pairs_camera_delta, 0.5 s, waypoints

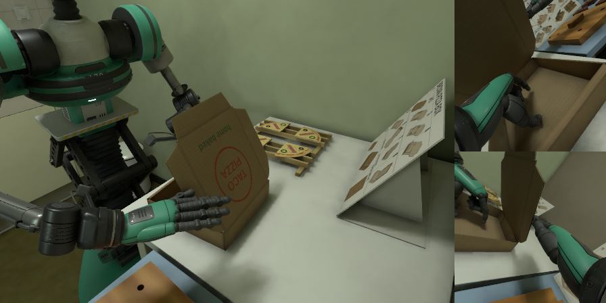R -79 166 560, 49 63 60, 78 -62 1, 26, tips 52 106 71, 26 139 102, 5 155 101, -17 142 101, -40 124 84. L -57 115 779, 19 95 25, -52 -12 85, 41, tips 16 -9 125, 15 -89 126, 7 -43 74, -10 -40 66, -22 -40 59. Base. Camera 1317, -4 -86 -50

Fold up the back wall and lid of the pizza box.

R: position x=-49 y=-23 z=+28 rotation rx=+0.1 ry=-3.8 rz=-2.1 grip=+3 thumb thumb_x=+6 thumb_y=-3 thumb_z=+3 index index_x=+0 index_y=+2 index_z=-4 middle middle_x=+0 middle_y=-1 middle_z=+1 ring ring_x=-1 ring_y=+4 ring_z=-4 little little_x=+0 little_y=+1 little_z=-1 | L: position x=+0 y=+10 z=+8 rotation rx=+0.1 ry=+0.0 rz=-0.3 grip=+22 thumb thumb_x=+0 thumb_y=+22 thumb_z=-3 index index_x=-1 index_y=-1 index_z=+0 middle middle_x=+0 middle_y=+0 middle_z=+0 ring ring_x=+0 ring_y=+0 ring_z=+0 little little_x=+0 little_y=+0 little_z=+0 | base forward=+0 left=+0 turn_left=+0.0
